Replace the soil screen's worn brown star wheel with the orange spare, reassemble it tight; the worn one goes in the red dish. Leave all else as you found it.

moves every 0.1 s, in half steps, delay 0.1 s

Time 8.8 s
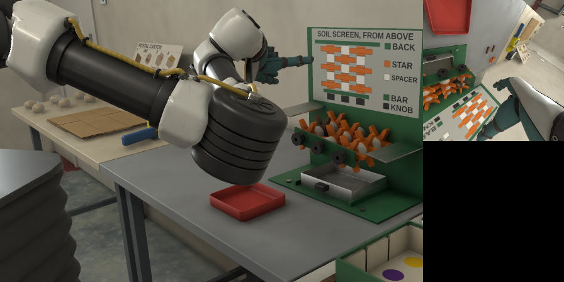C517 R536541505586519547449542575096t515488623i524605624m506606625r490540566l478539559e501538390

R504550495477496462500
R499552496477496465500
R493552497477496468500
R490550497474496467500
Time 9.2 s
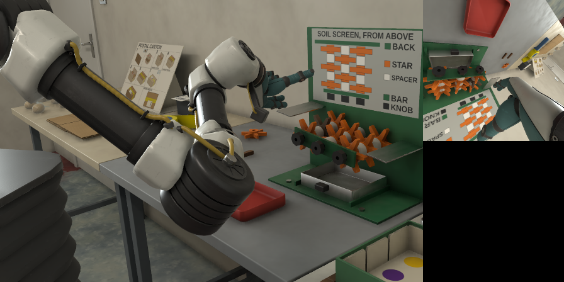C517 R537551504588505548461564566096t515488623i524605624m506606625r490540566l478539559e490556394

R489546498473498470500
R487542499472498471500
R483540500471498474500
R483538500471498477500
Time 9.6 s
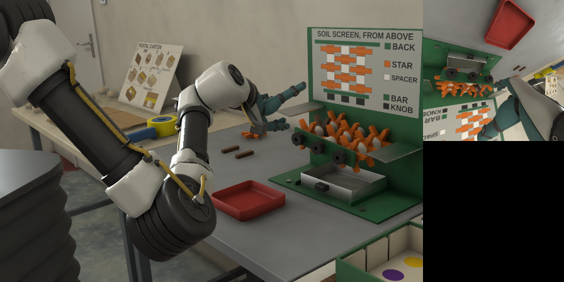C517 R535560503587495550475582551096t515488623i524605624m506606625r490540566l478539559e477569400

R480534502470498479500
R481530504472498481500
R477528506471498484500
R477524506472498485500
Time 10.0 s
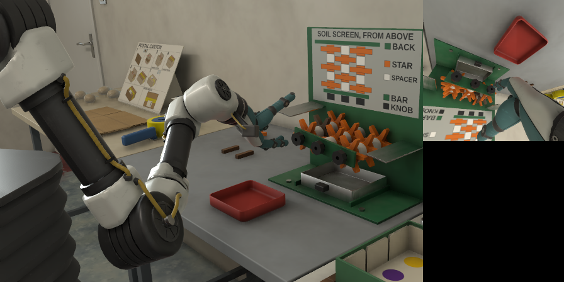C517 R531568504585493552487593533096t515488623i524605624m506606625r490540566l478539559e465577407

R475522506473498487500
R476518508476496488500
R476516508479496491500
R477514506480496492500
